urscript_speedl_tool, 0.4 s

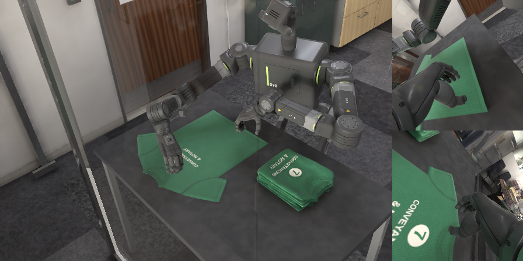R -184 1082 1170, -13 99 -8, 52 0 -85, 50, tips 15 15 124, 21 79 125, 4 79 125, -12 80 122, -28 82 109. L 141 1084 1368, 0 100 0, 78 0 -62, 50, tips 15 -14 124, 21 -79 125, 4 -79 125, -12 -80 122, -27 -82 110. Base. Camera 1152, -5 62 79, 100 9 0

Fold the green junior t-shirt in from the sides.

speedl(in_tool([-0.027, 0.082, 0.046, -0.04, -0.04, -0.26]), a=5) # right
rq_move(122) # right
set_thumb([0.000, 0.000, 0.000]) # right
set_index([0.000, 0.000, 0.000]) # right
set_middle([0.000, 0.000, 0.000]) # right
set_ring([0.000, 0.000, 0.000]) # right
set_little([0.000, 0.000, 0.000]) # right
speedl(in_tool([0.044, -0.017, 0.038, 0.00, 0.00, 0.39]), a=5) # left
rq_move(122) # left
set_thumb([0.000, 0.000, 0.000]) # left
set_index([0.000, 0.000, 0.000]) # left
set_middle([0.000, 0.000, 0.000]) # left
set_ring([0.000, 0.000, 0.000]) # left
set_little([0.000, 0.000, 0.000]) # left
set_base([0.000, 0.000, 0.000])
